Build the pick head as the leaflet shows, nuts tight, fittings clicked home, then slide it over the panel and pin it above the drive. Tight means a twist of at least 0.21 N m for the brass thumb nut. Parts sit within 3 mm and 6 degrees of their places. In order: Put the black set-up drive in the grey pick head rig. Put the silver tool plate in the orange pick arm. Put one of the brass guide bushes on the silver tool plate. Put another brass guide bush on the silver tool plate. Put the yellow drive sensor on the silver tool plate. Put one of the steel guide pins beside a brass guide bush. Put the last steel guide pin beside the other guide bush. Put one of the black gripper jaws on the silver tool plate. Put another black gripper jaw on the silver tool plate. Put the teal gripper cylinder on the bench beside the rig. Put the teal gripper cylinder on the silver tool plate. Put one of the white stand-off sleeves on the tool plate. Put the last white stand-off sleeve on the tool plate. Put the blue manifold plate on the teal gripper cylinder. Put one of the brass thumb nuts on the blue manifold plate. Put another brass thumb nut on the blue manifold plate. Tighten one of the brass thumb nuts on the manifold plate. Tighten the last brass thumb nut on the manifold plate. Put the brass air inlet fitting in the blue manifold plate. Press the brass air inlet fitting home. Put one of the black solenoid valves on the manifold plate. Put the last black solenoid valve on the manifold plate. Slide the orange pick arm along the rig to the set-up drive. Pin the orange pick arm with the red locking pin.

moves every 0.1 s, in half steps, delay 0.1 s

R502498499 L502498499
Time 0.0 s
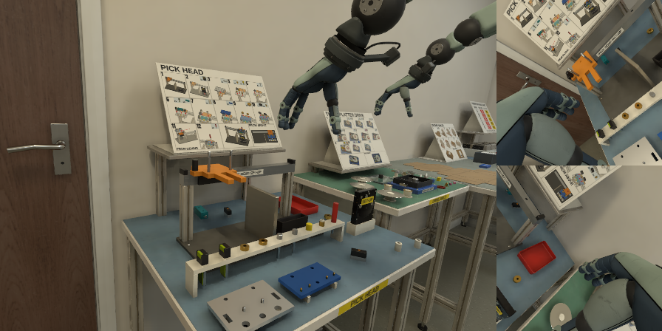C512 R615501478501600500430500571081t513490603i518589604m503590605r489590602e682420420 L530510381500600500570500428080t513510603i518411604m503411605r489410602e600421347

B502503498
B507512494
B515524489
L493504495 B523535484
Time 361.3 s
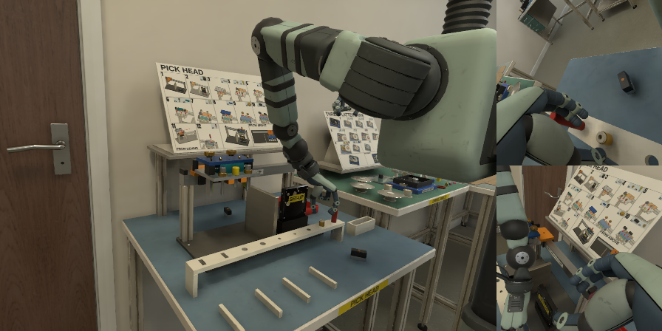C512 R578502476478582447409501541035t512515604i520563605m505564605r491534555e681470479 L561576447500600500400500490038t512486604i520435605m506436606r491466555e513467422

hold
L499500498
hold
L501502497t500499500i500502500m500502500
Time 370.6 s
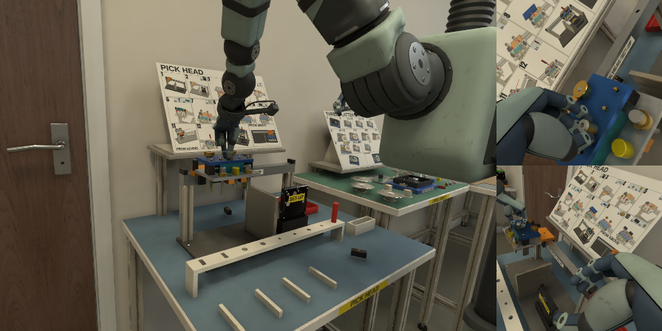C512 R578502476478582447409501541035t512515604i520563605m505564605r491534555e680470480 L491534429501600503534503406000t511465603i523447605m505460601r491464547e500434357

L504496500502500499500
L504496502
L504496502501500502500t508465476i492525488m499511492
hold
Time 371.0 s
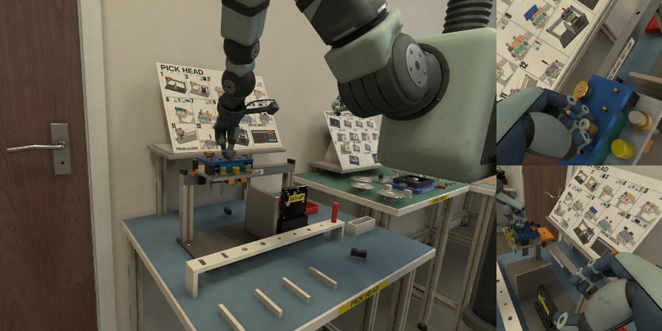C512 R578502476478582447409501541035t512515604i520563605m505564605r491534555e680470480 L491534429502600503535503406000t510464602i524447606m504460601r491464547e501434356

hold
Li493527488
hold
hold
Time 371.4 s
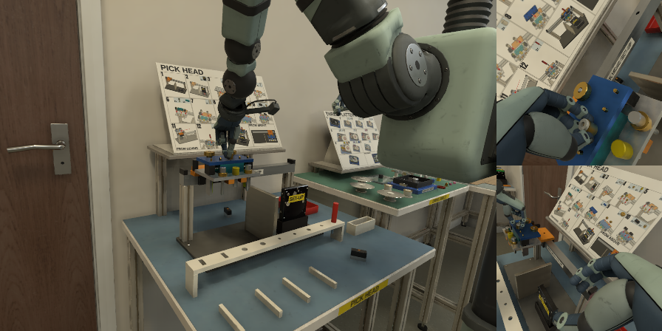C512 R578502476478582447409501541035t512515604i520563605m505564605r491534555e680470480 L491534429501600503535503406000t510464602i522446606m505460601r491464547e501434356

L501498502
L501502502
L499508498497500499500
L498514497
L497522495495500499500
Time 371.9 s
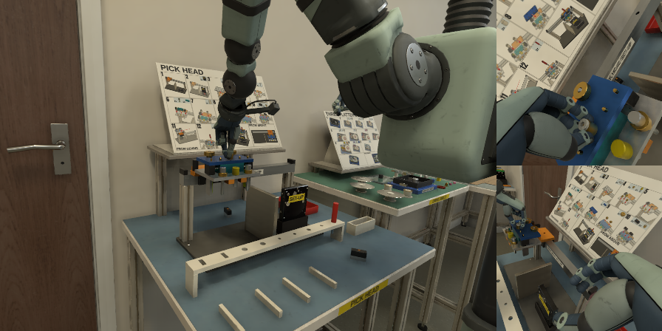C512 R578502476478582447409501541035t512515604i520563605m505564605r491534555e680470480 L491534429501600503534503406000t511464602i522446607m505460601r491464547e501434357

L495528491
L495532491493500500500
L494534490492500498500
L492536491
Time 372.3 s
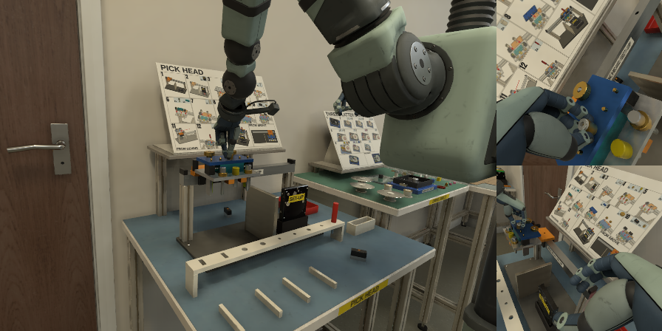C512 R579502475477582447409501541035t512515604i520563605m505564605r491534555e680470480 L491534429501600503534503406000t511464602i522446607m505460601r491464547e500434357

hold
L496526493493500500500
L498516497496500500500
L499506498497498499500
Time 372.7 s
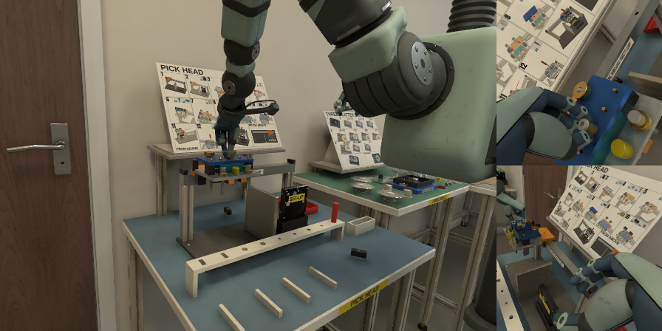C512 R579502475477582448409501541035t512515604i520563605m505564605r491534555e680470480 L491534429501600503534503406000t511464602i522446606m505460601r491464547e500434357

L501500502500498500500
L501498502
L502496503
L502496503500500500500
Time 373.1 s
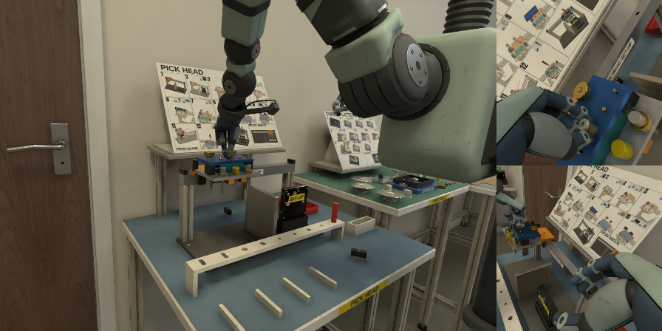C512 R578502476478582447409501541035t512515604i520563605m505564605r491534555e680470480 L491534429501600504534503406000t511464602i522446607m505460601r491464547e501434356

hold
hold
L503498501t504480491i497514496m499506497
L502500499500500500500t500501500i500501500m500501500
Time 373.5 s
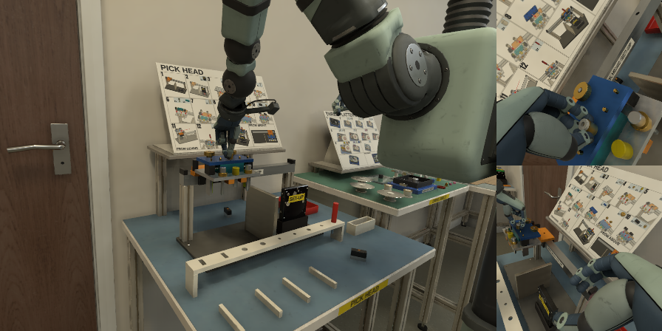C512 R578502476478582447409501541035t512515604i520563605m505564605r491534555e680470480 L491534429501600503534503406000t510464603i522446607m504460601r491464547e501434356

Li500499500m501499500
L499500498
Lt500499499i499499500m501498500
L499500498t500500499i499499499m500498500
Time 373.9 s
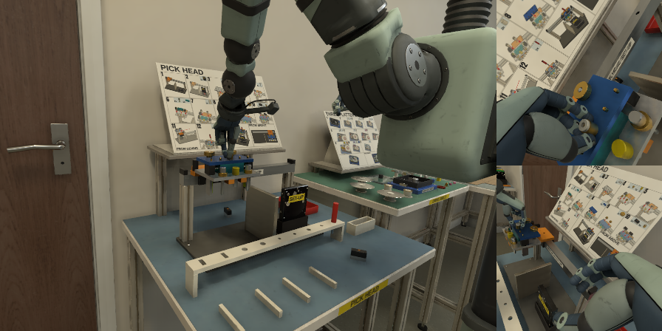C512 R578502476478582447409501541035t512515604i520563605m505564605r491534555e680470479 L491534429501600503534502406002t511467603i522444607m505459601r491464547e501434356

L501498497t500504500i499496499m500494501
L501496497t500509501i499494499m500488503r500501504
L501484497t501514501i498493498m500485503
L502472496t501514501i499493499m500484502r500500505
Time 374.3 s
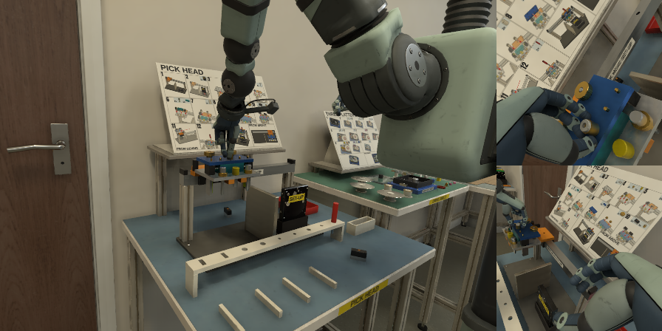C512 R578502476478582447409501541035t512515604i520563605m505564605r491534555e681470479 L491533429501600503534503406014t511472603i521440606m505451603r492465549e501434356

L505472485498500501500t501513501i499492500m500485502r500501505
L509480472494500501500t501511501i500492501m500487501e539470500
L507492468494500501500t501508500i500495500r500501503e557458530
L508498474495502503500i500499500e559458549
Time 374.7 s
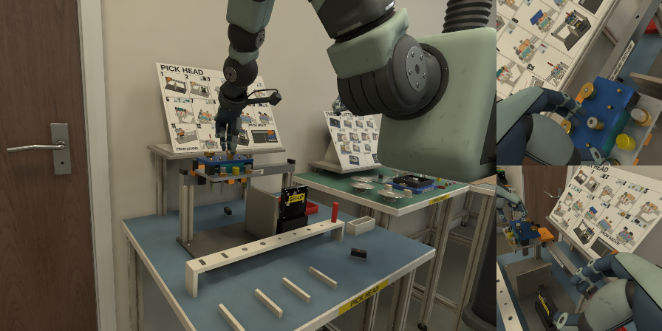C512 R578502476478582447409501541035t512515604i520563605m505564605r491534555e681470479 L492528425501600500534500406045t512489605i520430606m505432605r492466554e510427355

L505502485e537476539
L501500495500500500500
hold
hold
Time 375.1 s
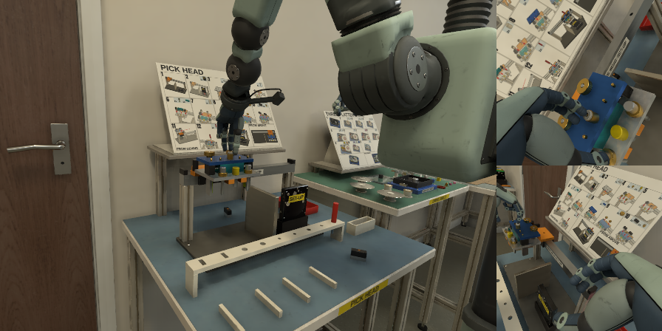C512 R578502476478582447409501541035t512515604i520563605m505564605r491534555e680470480 L492529423500600499534499406047t513491604i520430606m505431605r492466555e515424360

L500500496
hold
L502500496
hold
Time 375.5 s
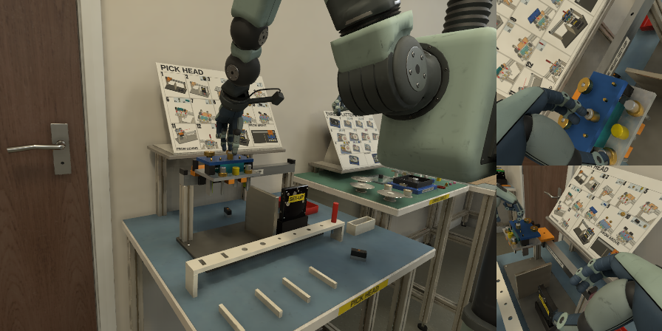C512 R578502476478582447409501541035t512515604i520563605m505564605r491534555e680470479 L492529423500600499534500406047t513491604i520430606m505431605r492466555e515424360

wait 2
L499502498
L499506498
L498508497498498501500
L497508495496498500500
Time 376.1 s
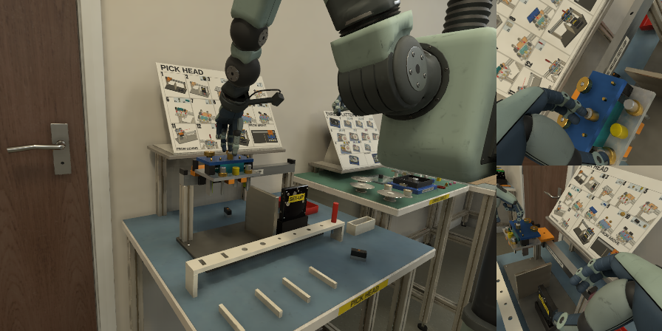C512 R578502476478582447409501541035t512515604i520563605m505564605r491534555e680470479 L492529423500600500534500406047t513491604i520430606m505431605r492466555e514424360

L499512494495500499500
L498518492492500498500
L496524489490500499500
L495530487489500497500
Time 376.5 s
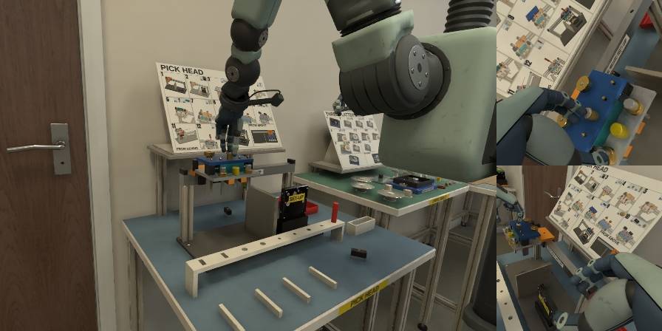C512 R578502476478582447409501541035t512515604i520563605m505564605r491534555e680470480 L492530423500600498534499406048t513491604i520430605m505431605r492466555e514424361

L494532485488498495500
L494536485486498496500
L493538483i499500501
hold
